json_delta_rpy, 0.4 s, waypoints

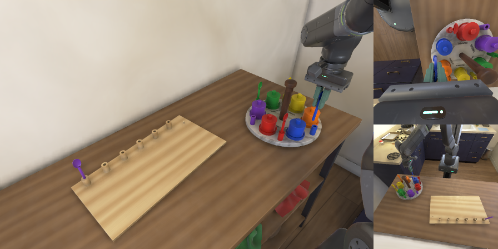R 434 -352 162, 0 0 -100, 99 15 0, 7. Base. Camera 99 313 631, 68 -36 -64, -52 -85 -7

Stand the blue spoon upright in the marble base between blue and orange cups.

{"arm": {"position": {"x": -1.5, "y": -24.4, "z": -29.7}, "rotation": {"roll": -0.4, "pitch": 0.0, "yaw": -0.5}, "grip": 0.00}, "base": {"forward": -0.1, "left": 0.0, "turn_left": 0.0}}
